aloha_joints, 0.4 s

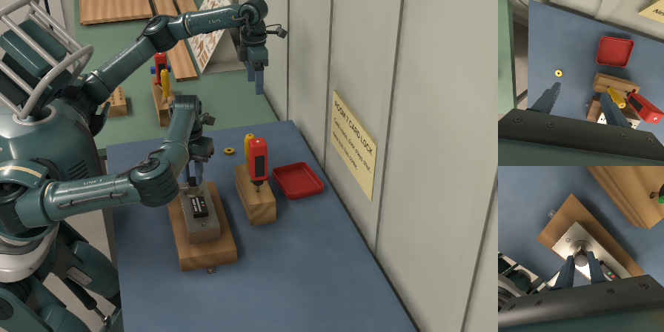R joints 103 4 -89 93 -77 91 -164, 379 69 969, 0 0 -100, 96 -29 0, 25. L joints 122 40 -102 63 -72 108 -139, 533 322 1115, 0 0 -100, 31 -95 0, 74. Torso joints 322. Base. Camera 622 -1318 1932, -6 83 -55, 100 5 -2
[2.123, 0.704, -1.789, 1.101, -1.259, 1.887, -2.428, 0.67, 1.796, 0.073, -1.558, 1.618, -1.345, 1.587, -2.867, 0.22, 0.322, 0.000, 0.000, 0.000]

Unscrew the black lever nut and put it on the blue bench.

[2.123, 0.705, -1.789, 1.103, -1.259, 1.886, -2.428, 0.67, 1.802, 0.073, -1.552, 1.613, -1.339, 1.593, -2.871, 0.31, 0.322, 0.000, 0.000, 0.000]
